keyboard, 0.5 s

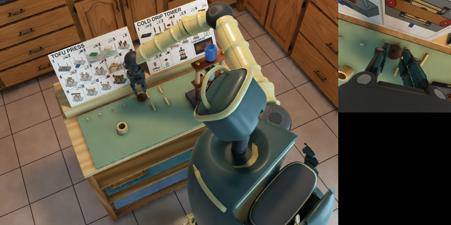R -251 1541 1175, 0 100 -1, 91 0 42, 35. Base. Camera 1627, -5 83 55, 100 6 0

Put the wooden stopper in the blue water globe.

> f31 w3
